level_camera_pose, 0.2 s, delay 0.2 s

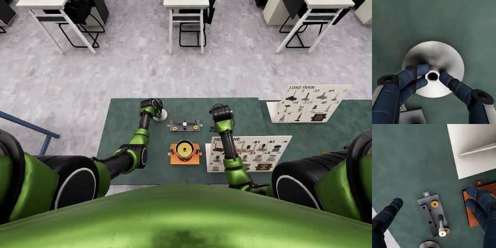R 173 787 368, 0 100 0, -20 0 -98, 102, tips 0 -60 145, 12 59 147, -12 59 147. L -198 942 507, -1 100 0, 30 0 95, 16, tips 0 17 144, 12 -15 146, -12 -17 146. Base. Head 0 66. Camera 968, 0 91 41, 100 0 0
R543697342500600500480500402102t500500500i500500500m500500500 L451735377499600500530500595016t500500500i500500500m500500500 B500500500 E500500

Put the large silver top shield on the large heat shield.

R543697342500600500480500402103i500499500 L451732376499600500530500595001t500493498i500506499m500506499
